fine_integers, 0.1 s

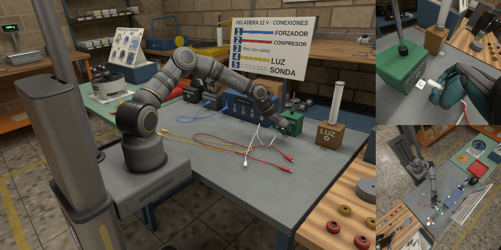R 603 -187 36, 39 18 -90, -2 -98 -20, 3, tips 16 27 91, 16 48 92, 6 38 53. Base. Camera -269 -632 573, 57 68 -46, 74 -67 -9
60274,-18680,3636,-28877,912,-5812,327,1585,2665,9060,1569,4752,9177,566,3751,5333,0,0,0

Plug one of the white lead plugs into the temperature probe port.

61256,-18841,3669,-28715,768,-6133,0,1663,3138,8907,1641,4298,8925,567,3752,5280,-4,-19,0
